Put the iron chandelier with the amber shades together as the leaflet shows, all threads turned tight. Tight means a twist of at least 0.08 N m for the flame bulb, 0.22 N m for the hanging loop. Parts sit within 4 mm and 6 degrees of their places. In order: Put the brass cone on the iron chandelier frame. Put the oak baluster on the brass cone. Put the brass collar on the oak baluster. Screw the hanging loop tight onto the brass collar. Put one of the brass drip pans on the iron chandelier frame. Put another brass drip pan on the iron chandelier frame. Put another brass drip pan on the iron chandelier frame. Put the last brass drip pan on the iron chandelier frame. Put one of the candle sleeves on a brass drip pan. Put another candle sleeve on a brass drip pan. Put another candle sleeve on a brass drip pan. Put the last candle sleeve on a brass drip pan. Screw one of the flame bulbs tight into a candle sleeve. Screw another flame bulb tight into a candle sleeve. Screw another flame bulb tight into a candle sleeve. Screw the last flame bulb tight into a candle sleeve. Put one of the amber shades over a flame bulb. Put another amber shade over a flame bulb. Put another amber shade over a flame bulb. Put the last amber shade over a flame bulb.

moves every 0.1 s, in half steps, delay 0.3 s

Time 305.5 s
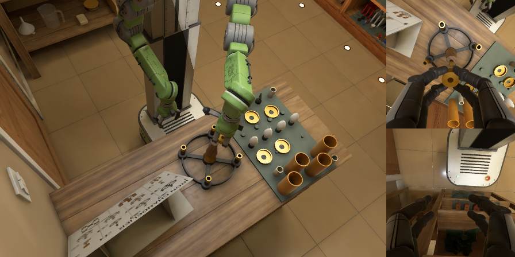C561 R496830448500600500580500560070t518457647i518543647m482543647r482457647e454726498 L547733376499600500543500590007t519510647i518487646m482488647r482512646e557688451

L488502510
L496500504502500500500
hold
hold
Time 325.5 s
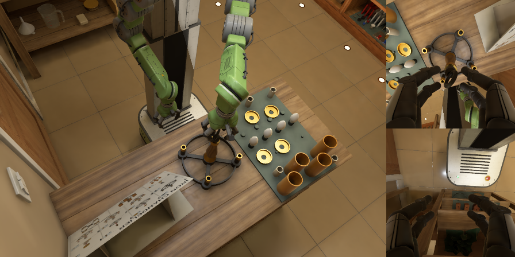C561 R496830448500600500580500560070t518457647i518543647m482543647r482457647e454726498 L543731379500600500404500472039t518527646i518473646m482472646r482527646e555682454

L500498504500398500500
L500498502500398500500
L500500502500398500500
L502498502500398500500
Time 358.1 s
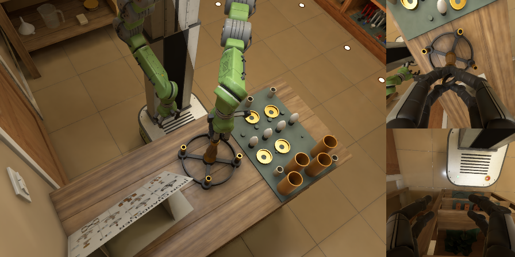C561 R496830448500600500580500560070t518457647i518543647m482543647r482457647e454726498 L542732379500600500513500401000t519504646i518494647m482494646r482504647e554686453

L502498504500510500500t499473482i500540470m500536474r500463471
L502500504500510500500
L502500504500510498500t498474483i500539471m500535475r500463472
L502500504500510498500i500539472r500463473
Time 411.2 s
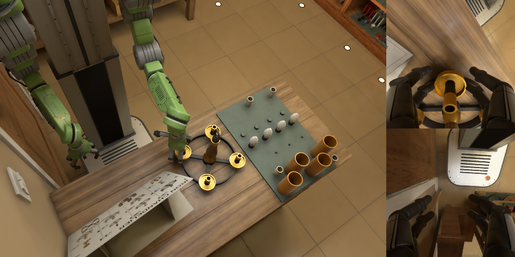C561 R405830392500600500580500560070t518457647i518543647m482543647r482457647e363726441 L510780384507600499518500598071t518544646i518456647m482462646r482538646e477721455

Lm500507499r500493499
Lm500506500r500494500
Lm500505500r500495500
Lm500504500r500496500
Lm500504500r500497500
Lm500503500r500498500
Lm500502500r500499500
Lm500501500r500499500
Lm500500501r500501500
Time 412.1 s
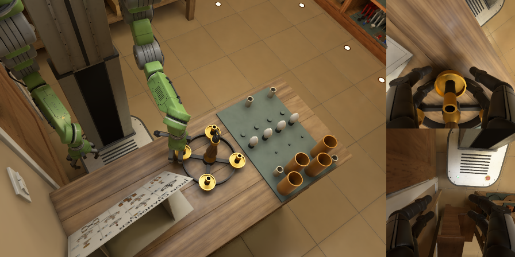C561 R405830392500600500580500560070t518457647i518543647m482543647r482457647e363726441 L510780384507600499518500598071t518544646i518456647m482461646r482539646e477721455

Lm500499500r500501500
Lm500499500r500502500
L500496500m500497500r500503500
L500476500m500497500r500503500
L500450498m500497500r500503500
L506424488500502500500
L513408474502504500500t500497500i500503500m500503500r500497500
L521400463502508500500t500491500i500508500m500509500r500491500
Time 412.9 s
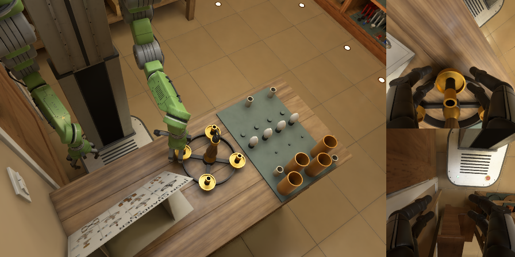C561 R405830392500600500580500560070t518457647i518543647m482543647r482457647e363726441 L511777383507600499518500598071t518544646i518456647m482458647r482542647e477721455

Re500498500 L527400457502512500500t500488500i500512500m500512500r500488500e525442445
L531402455502514500500t500488500i500512500m500512500r500488500
L535404455502514502500t500493500m500507500r500493500
L541408453502516502500t500492499i500511498m500512498r500488498
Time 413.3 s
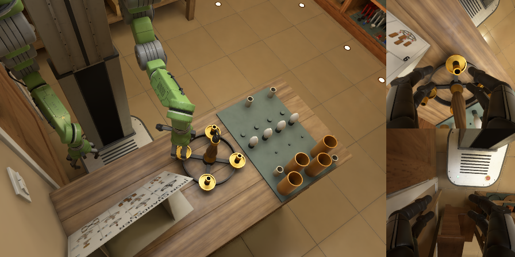C561 R405830392500600499580500560070t518457647i518543647m482543647r482457647e363726441 L514757377507600499523500597061t518538647i518461647m482462647r482538647e480714449

L547412453500518500500t500498500i500502500m500502500r500498500
L555418455500520500500t500496499i500506499m500506499r500495499
L565424456500520500500t500487497i500517495m500517495r500483495
L579434464500522500500t500497499i500504499m500505499r500496499
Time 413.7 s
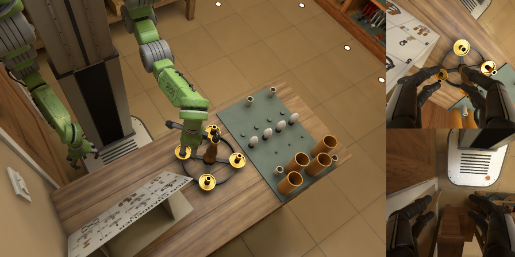C561 R405830392500600500580500560070t518457647i518543647m482543647r482457647e363726441 L522737367506600499534499594038t518527646i518473646m482474646r482526646e486700435

L589446474500524500500t500503501i500496501m500495501r500504501
L600460489500526500500i500490503r500510503
L606474503500528500500i500494502
L605492523500528498500
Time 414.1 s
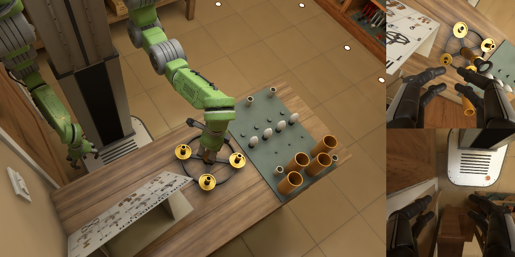C561 R405830391500600500580500560070t518457647i518543647m482543647r482457647e363726441 L537722358505600499548498587022t518520645i518482644m482483644r482517644e496686423

L603508537500528498500e550486507
L597520550500528500500
L592526558500528500500e546510519
L584532568500528498500e541520525
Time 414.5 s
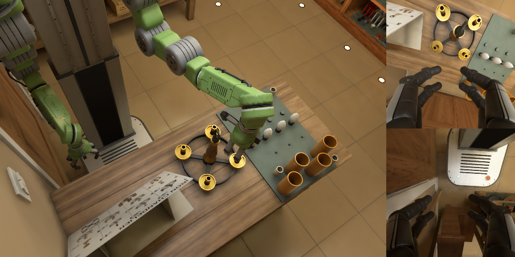C561 R405830391500600500580500560070t518457647i518543647m482543647r482457647e363726441 L560718360504600500565498576035t518526646i518474646m482474646r482525646e509677417

L578532572500528498500e537516531
L572530578500528498500
L568530582500526500500
Re500498500 L560532586500526500500e531524537
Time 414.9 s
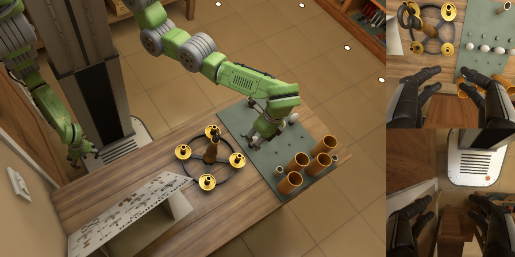C561 R405830392500600500580500560070t518457647i518543647m482543647r482457647e363726442 L579723373503600500580498560036t518526646i518474646m482474646r482526646e519677421

L556532591502528500500
L550536593502528500500
L546534593500526498500
L540536595500526498500
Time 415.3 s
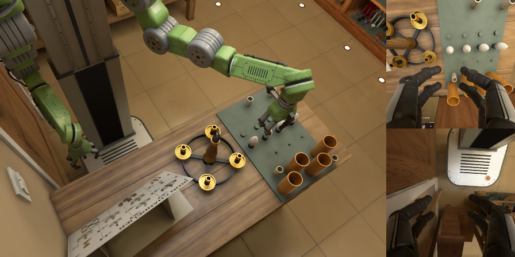C561 R405830392500600500580500560070t518457647i518543647m482543647r482457647e363726442 L594730391502600499591499542036t518526646i518474647m482474646r482526646e526680429

L536536597502526500500
Re500498500 L532536597502526500500e517524542
L530536597500526500500
L527538599502526500500
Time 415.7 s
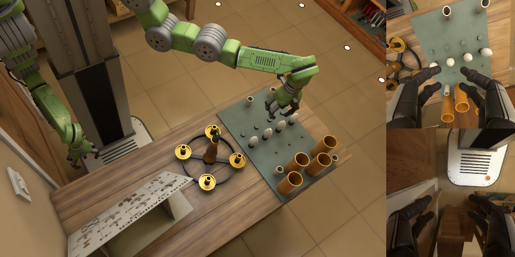C561 R405830392500600500580500560070t518457647i518543647m482543647r482457647e363726442 L604738411502600499597499523036t518526646i518474647m482474646r482526646e531683439

L525538601502526500500
L523540599500526500500
L520542598500526498500
Re500498500 L518552590502524498500e515526538
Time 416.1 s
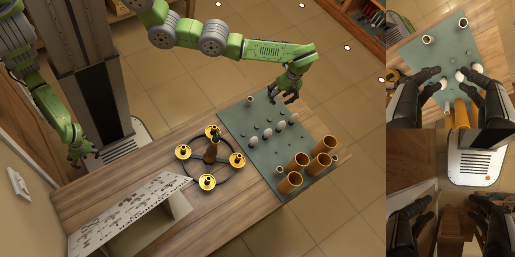C561 R405830392500600500580501560070t518457647i518543647m482543647r482457647e363726441 L611747433500600500600500503036t518526646i518474647m482474646r482526646e535687448

L514564576502518500500
L509564548500510498500
L505554522
L500530506
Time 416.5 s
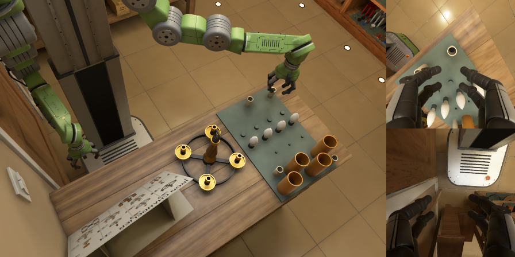C561 R405830392500600499580500560070t518457647i518543647m482543647r482457647e363726441 L615756451500600499599500487036t518526646i518474647m482474646r482526646e538690457

hold
hold
hold
hold
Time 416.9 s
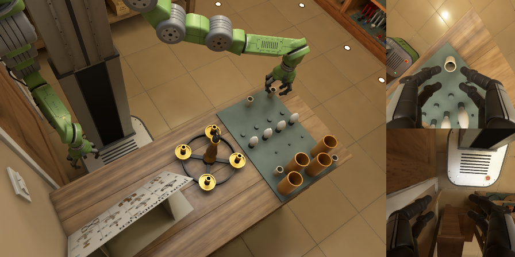C561 R405830392500600499580501560070t518457647i518543647m482543647r482457647e363726441 L617768458500600499598500482036t518526646i518474647m482474646r482526646e540693460

hold
hold
hold
hold
L496514500502500500500
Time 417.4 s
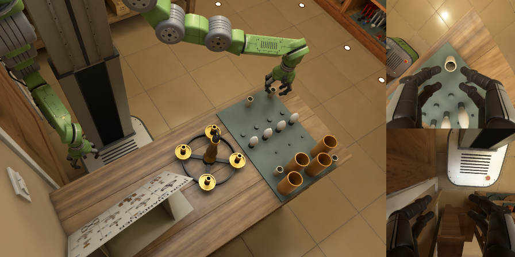C561 R405830392500600499580501560070t518457647i518543647m482543647r482457647e363726441 L616768458500600499598500482036t518526646i518474647m482474646r482526646e540694460

L496532500
L496540500
L498536500500500500500t500498500i500503500m500502500r500498500
L498522500t500492500i500508500m500508500r500492500
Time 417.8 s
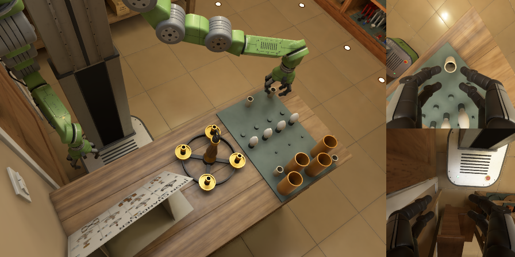C561 R405830392500600500580501560070t518457647i518543647m482543647r482457647e363726441 L616770458500600500598500482036t518526646i518474647m482474646r482526646e540694460

L498508500t500498499i500504499m500504499r500496499
Lt500489496i500517494m500517494r500483494
Lt500497500i500503500m500502500r500498500
Lt500503501i500498501m500501502r500499502
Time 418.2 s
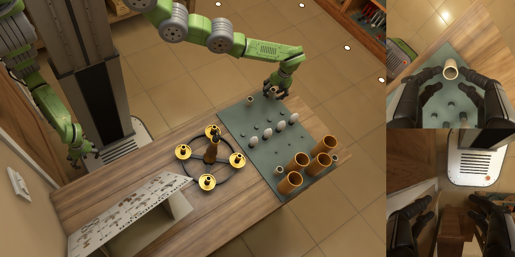C561 R405830392500600500580501560070t518457647i518543647m482543647r482457647e363726441 L616777457499600500598501482030t518523646i518477647m482476646r482524646e542695460

Lt500500501i500502500m500497502r500502502
Lt500488496i500520492m500516494r500484494
Lt500475489i500534483m500532483r500468483
Lt500472486i500537479m500534480r500466480
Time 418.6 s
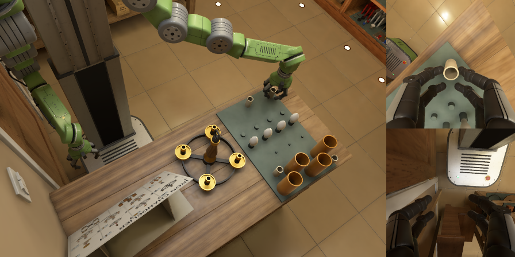C561 R405830392500600500580501560070t518457647i518543647m482543647r482457647e363726441 L616777457500600500598500482026t518522646i518480646m482483646r482517646e541696460

Lt500475488i500533482m500522487r500478487
L496494500t500477490i500531485m500519490r500481490
L494476496t500478491i500530486m500518491r500482491
L490456486t500479491i500529486m500517491r500483491
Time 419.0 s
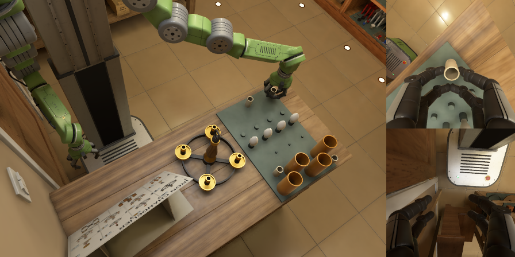C561 R405830392500600499580501560070t518457647i518543647m482543647r482457647e363726441 L616777457500600500598500482020t518519646i518483645m482495641r482505641e541696460

L475442463500498500500t500481492i500528487m500516492r500484492
L460438439500496500500t500482493i500527488m500514493r500486493
L452444423500496502500t500483493i500525489m500513493r500487493
L448454415500494502500t500483494i500524490m500512494r500488494
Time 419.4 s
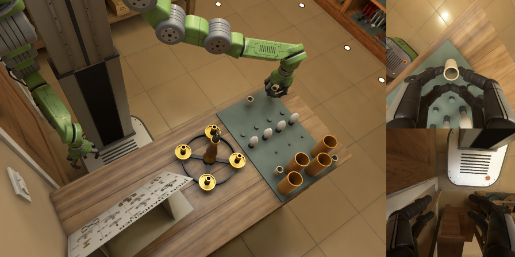C561 R405830392500600499580501560070t518457647i518543647m482543647r482457647e363726441 L615771455500600500598500482020t518519646i518483646m482495642r482505642e539696459

L446464411500494502500t500484494i500523490m500511494r500489494
L446470409500494502500i500523491m500511495r500489495
L448474407500494502500t500485494i500522491m500510495r500490495
L448476405500494502500i500521492m500509496r500491496
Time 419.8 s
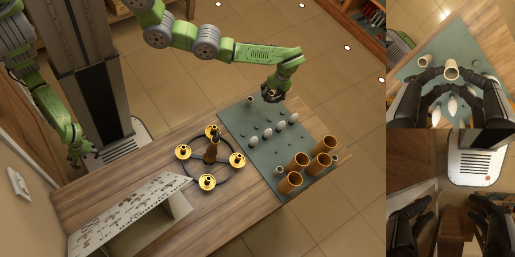C561 R405830392500600499580501560070t518457647i518543647m482543647r482457647e363726441 L605760438501600500599499486021t518519646i518483646m482494642r482505642e530698453

L448476405500494502500t500486495i500520492r500492496
L446480405498494502500m500508496e477494465
L446480407498494502500t500487495e479494465
L446482407500494500500i500519493m500507497r500493497e481494462
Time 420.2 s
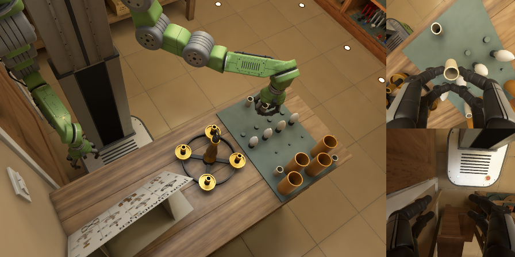C561 R405830392500600499580501560070t518457647i518543647m482543647r482457647e363726441 L595755418500600501600500490021t518519646i518482646m482494642r482505643e523699445

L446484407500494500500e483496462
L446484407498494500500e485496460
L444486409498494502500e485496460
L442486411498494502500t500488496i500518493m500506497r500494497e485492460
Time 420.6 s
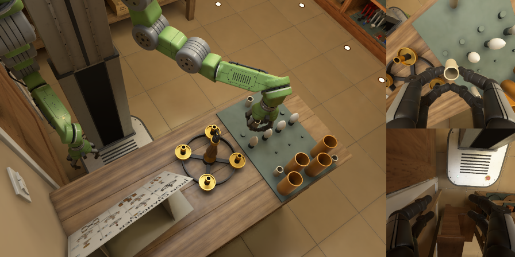C561 R405830392500600499580501560070t518457647i518543647m482543647r482457647e363726441 L584751398500600501600500495021t518519646i518482646m482494643r482506643e518698437

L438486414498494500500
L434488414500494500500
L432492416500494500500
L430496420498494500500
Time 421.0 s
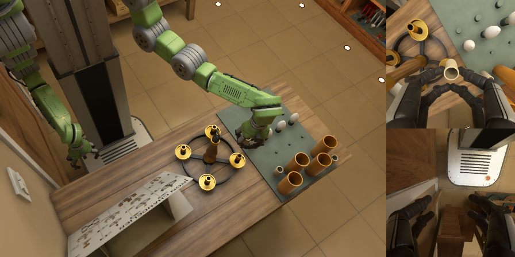C561 R405830392500600500580501560070t518457647i518543647m482543647r482457647e363726441 L572748378500600501600500500021t518519646i518482646m482494643r482506643e515696428

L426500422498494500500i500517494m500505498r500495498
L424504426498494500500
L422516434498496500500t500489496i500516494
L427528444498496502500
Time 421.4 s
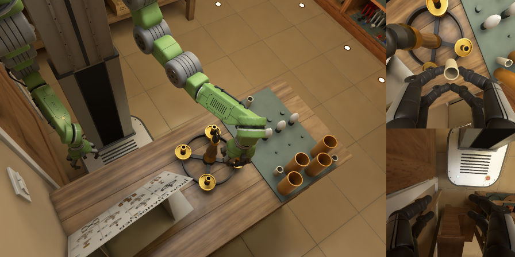C561 R405830392500600500580501560070t518457647i518543647m482543647r482457647e363726441 L557747359500600501600500504021t518520646i518482646m482494643r482506643e510696419

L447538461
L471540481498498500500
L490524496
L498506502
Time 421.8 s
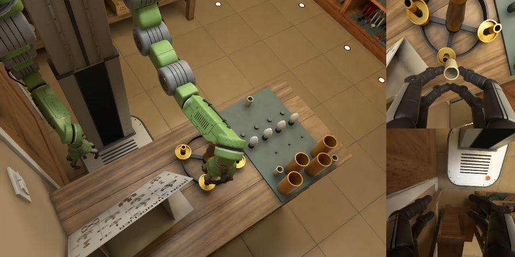C561 R405830392500600500580500560070t518457647i518543647m482543647r482457647e363726441 L542752345500600501600500508021t518520646i518482646m482494643r482506643e504697412

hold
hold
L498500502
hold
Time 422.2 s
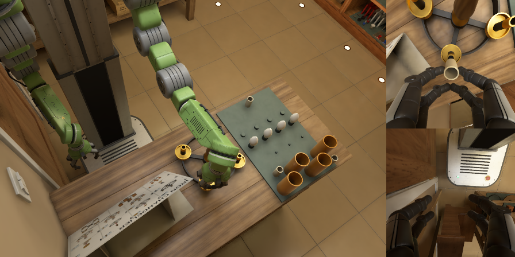C561 R405830392500600500580500560070t518457647i518543647m482543647r482457647e363726441 L539756343500600500600500509021t518520646i518482646m482494643r482506643e502700411

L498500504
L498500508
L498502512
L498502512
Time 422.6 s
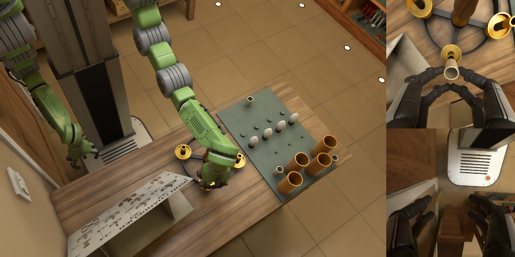C561 R405830392500600500580500560070t518457647i518543647m482543647r482457647e363726441 L539757344500600500600500508021t518520646i518482646m482494643r482506643e502700411

L498502512
L498502510500500498500
L496506510
L498508506
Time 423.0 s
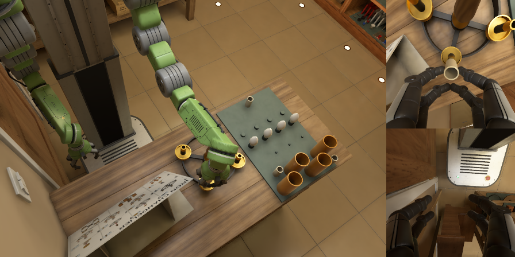C561 R405830392500600500580500560070t518457647i518543647m482543647r482457647e363726441 L539757345500600500600500508021t518520646i518482646m482494643r482506643e502701412

L500508502
L500508502
L498506502
hold
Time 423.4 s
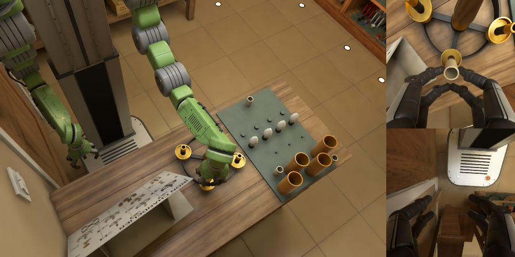C561 R405830392500600500580500560070t518457647i518543647m482543647r482457647e363726441 L539759347501600500600499508021t518520646i518482646m482494643r482506643e501703414

hold
hold
L500516502
L500536502
L500542502
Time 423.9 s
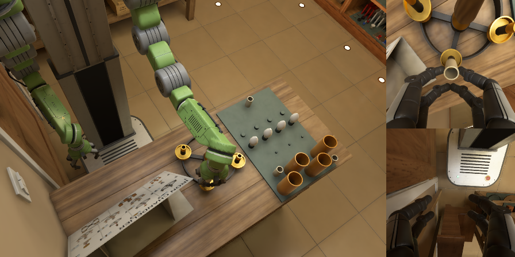C561 R405830392500600500580500560070t518457647i518543647m482543647r482457647e363726441 L539760347501600500600499508021t518520646i518482646m482494643r482506643e501703414

L500538500498500500500
L498532502
L498524504t500492497i500512496m500503498r500497498
L498512502t500497499i500504499m500501499r500499499
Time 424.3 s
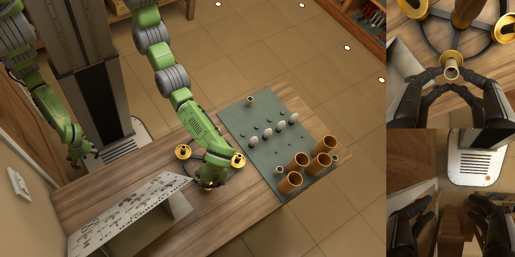C561 R405830392500600500580500560070t518457647i518543647m482543647r482457647e363726441 L539766347501600500600499508021t518520646i518482646m482494643r482506643e501705414

Lt500501500i500499500m500499500r500501500
L498500502t500501500i500499500m500499500r500501500
Lt500502500i500498500m500498500r500502500
Lt500502500i500498500m500498500r500502500
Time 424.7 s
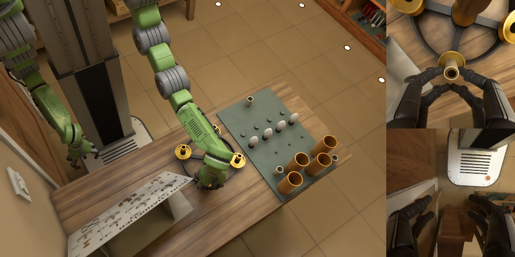C561 R405830392500600500580500560070t518457647i518543647m482543647r482457647e363726441 L539772347501600500600500508022t518520646i518482646m482493643r482506643e501707414

Lt500505500i500495500m500492501r500508501
Lt500504500i500496500m500488503r500513503
Lt500501500m500488503r500513503
Lm500491502r500509502
Lr500505501
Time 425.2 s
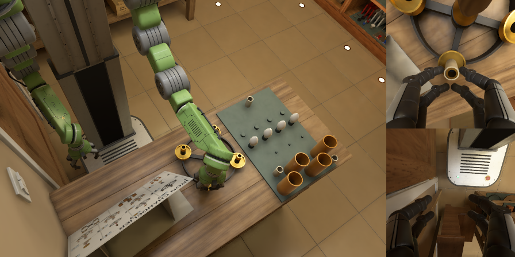C561 R405830392500600500580500560070t518457647i518543647m482543647r482457647e363726441 L539772347500600500600500508027t518523647i518479646m482491643r482509643e501707414

Lm500497501r500503501
Lm500498501
hold
hold
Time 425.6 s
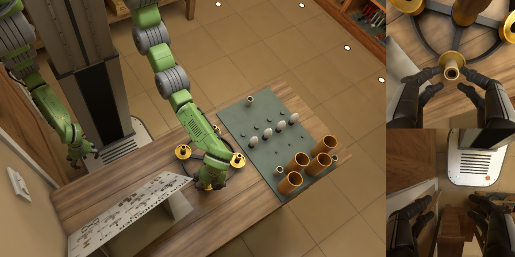C561 R405830392500600500580500560070t518457647i518543647m482543647r482457647e363726441 L539772347501600500600500508033t518525647i518476647m482478646r482522646e501707414

hold
hold
L500498504
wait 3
L500478502
L504452502
L516428502
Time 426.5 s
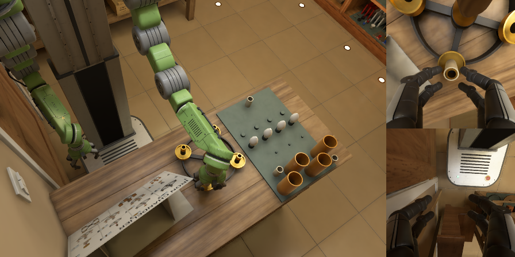C561 R405830392500600500580500560070t518457647i518543647m482543647r482457647e363726441 L539772347500600500600500508033t518525647i518476647m482476647r482524647e501707414

L532416505t500501500i500498500m500498500r500502500
L558424517
Re500502500 L577446530e540456499
L583468550
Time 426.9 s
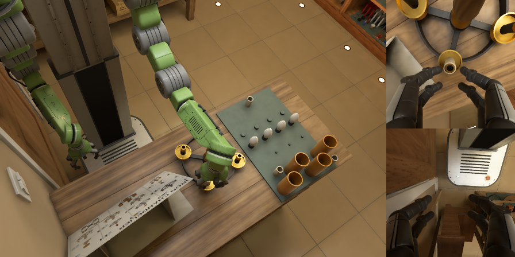C561 R405830392500600500580500560070t518457647i518543647m482543647r482457647e363726441 L540763347501600499600499509033t518525647i518476647m482476647r482524647e501705414

L578484566
L570494578
L564498584
L556500591
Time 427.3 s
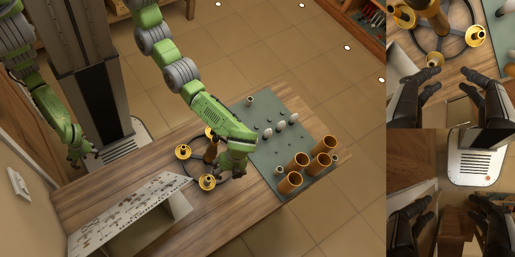C561 R405830391500600500580500560070t518457647i518543647m482543647r482457647e363726441 L555751353500600499600500508036t518526647i518474647m482474647r482526647e509697415

L550500593
L546502595502500500500
L542504597
L538504597
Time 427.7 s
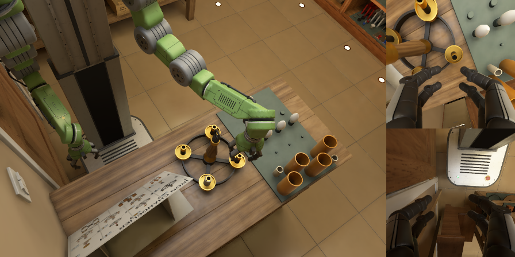C561 R405830392500600500580500560070t518457647i518543647m482543647r482457647e363726441 L569750371500600499600500508036t518526647i518474647m482474647r482526647e514698424

L535504599
L531506601
L527506601
L525508601
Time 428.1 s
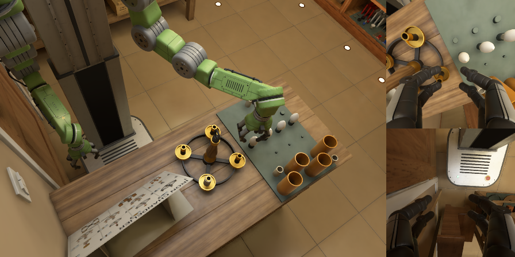C561 R405830392500600500580500560070t518457647i518543647m482543647r482457647e363726441 L578751389500600499600500508036t518526647i518474647m482474647r482526647e515700434

L521514602
L517520602
L515524600
L512534596
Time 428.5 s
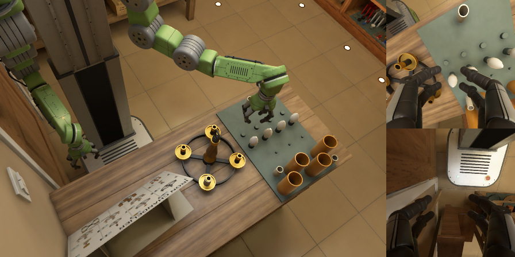C561 R405830392500600500580500560070t518457647i518543647m482543647r482457647e363726441 L585753414500600499600500508036t518526647i518474647m482474647r482526647e515702444

L506546584502500500500e495514530
L501548558e495512520
L499542530
L498526512
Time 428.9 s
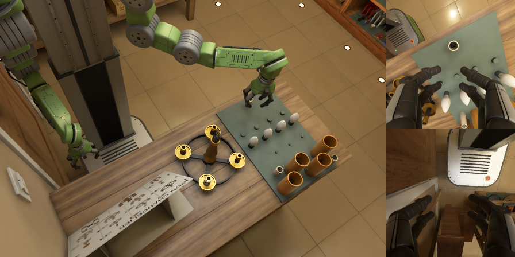C561 R405830392500600500580500560070t518457647i518543647m482543647r482457647e363726441 L589759435500600499600500508036t518526647i518474647m482474647r482526647e514705453

hold
hold
hold
hold
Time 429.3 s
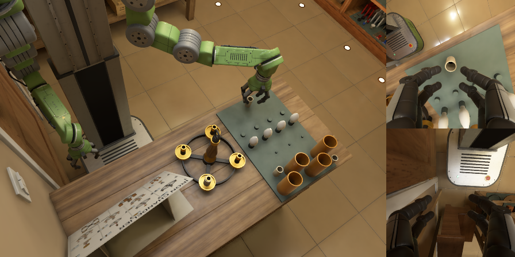C561 R405830392500600499580501560070t518457647i518543647m482543647r482457647e363726441 L589768444500600500600500508036t518526647i518474647m482474647r482526647e513707456

hold
L498498498
hold
hold
hold
